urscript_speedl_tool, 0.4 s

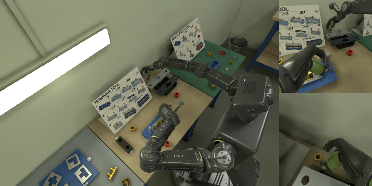R -21 1073 976, -25 93 -28, -74 1 68, 46, tips 15 16 124, 24 77 125, 6 77 125, -10 40 66, -21 39 60. L 143 1030 635, 38 82 43, 73 2 -68, 12, tips 15 -31 124, 24 -59 125, 7 -58 126, -10 -43 56, -22 -42 51. Base. Camera 1143, -5 79 60, 100 6 0

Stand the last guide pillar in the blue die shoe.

speedl(in_tool([0.000, 0.000, 0.000, 0.00, 0.00, 0.00]), a=5) # right
rq_move(133) # right
set_thumb([0.000, 0.000, 0.000]) # right
set_index([0.000, 0.000, 0.000]) # right
set_middle([0.000, 0.000, 0.000]) # right
set_ring([0.000, 0.000, 0.000]) # right
set_little([0.000, 0.000, 0.000]) # right
speedl(in_tool([-0.013, -0.001, 0.016, 0.00, -0.01, 0.00]), a=5) # left
rq_move(255) # left
set_thumb([0.000, 0.000, 0.000]) # left
set_index([0.000, 0.000, 0.000]) # left
set_middle([0.000, 0.000, 0.000]) # left
set_ring([0.000, 0.000, 0.000]) # left
set_little([0.000, 0.000, 0.000]) # left
set_base([0.000, 0.000, 0.000])
